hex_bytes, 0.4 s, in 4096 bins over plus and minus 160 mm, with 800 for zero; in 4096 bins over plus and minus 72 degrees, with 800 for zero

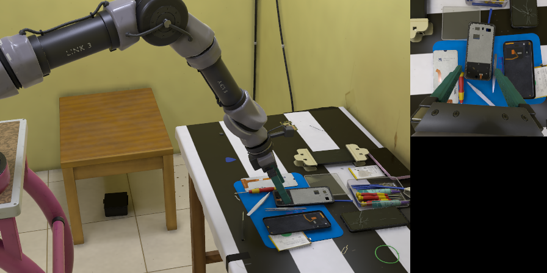R 188 878 1323, 43 90 6, 7 3 -100, 80. Camera 917, -1 48 88, 100 2 0

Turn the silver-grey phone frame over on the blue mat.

7F67F78368018007FF018
